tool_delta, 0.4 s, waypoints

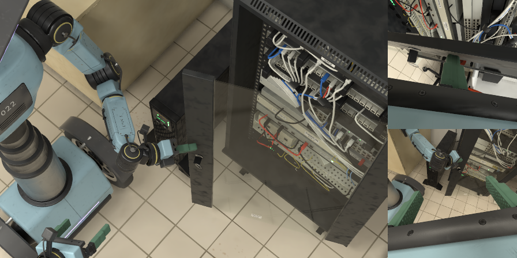R -297 1532 430, 41 51 75, 89 -39 -23, 110. L -43 1822 761, 87 38 31, 42 -90 -9, 0. Camera 2543, -2 91 41, 100 2 0

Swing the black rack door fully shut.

R500500500 L578507561493510481500
